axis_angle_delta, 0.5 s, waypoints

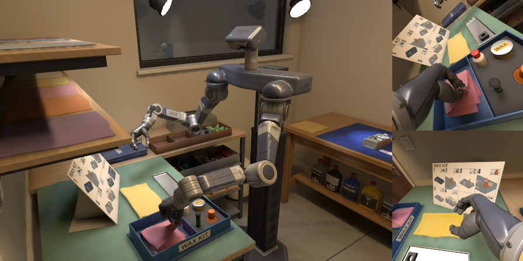R 521 -254 1011, 14 69 -71, 98 -20 0, 36, tips 15 21 124, 24 73 126, 6 72 126, -10 40 66, -22 39 59. L 582 209 890, 0 -3 -100, -15 99 -4, 1, tips 15 -37 124, 27 -48 125, 6 -57 124, -11 -43 56, -22 -42 51. Base. Camera 955 988 1576, -49 -80 -35, -85 53 -3

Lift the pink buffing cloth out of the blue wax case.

right position: -0.1 -0.1 -0.1; rotation: -0.78 0.62 0.04 0.4; gripper: 3.6; thumb: 0.0 0.0 0.0; index: 0.0 0.0 0.0; middle: 0.0 0.0 0.0; ring: 0.0 0.0 0.0; little: 0.1 0.0 -0.1
left position: 0.8 -0.5 4.0; rotation: -0.11 -0.01 0.99 5.4; gripper: 0.0; thumb: 0.2 -1.9 -0.7; index: -0.7 1.0 -0.5; middle: 0.0 0.6 -0.2; ring: 0.0 -0.1 0.0; little: 0.1 0.1 0.1
base: 0.0 0.0 0.1
